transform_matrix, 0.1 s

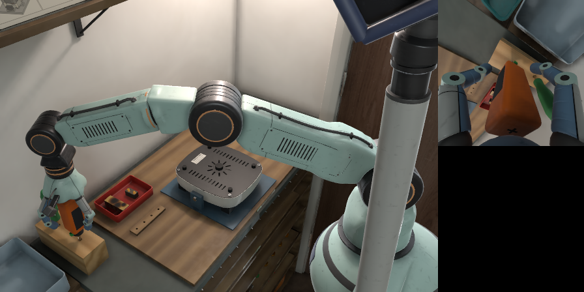R 582 362 153, 2 1 -100, 100 5 2, 75, tips 0 -45 146, 40 22 147, -39 23 147. Base. Camera -93 712 892, 45 -65 -61, -82 -57 0
matrix: -0.050 0.999 0.023 0.582 0.999 0.049 0.014 0.362 0.012 0.024 -1.000 0.153; gripper: 0.075; thumb: 0.000 -0.045 0.146; index: 0.040 0.022 0.147; middle: -0.039 0.023 0.147
base: 0.000 0.000 0.000

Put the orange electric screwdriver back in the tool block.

matrix: -0.050 0.998 0.027 0.582 0.999 0.049 0.020 0.362 0.019 0.028 -0.999 0.194; thumb: 0.000 -0.045 0.147
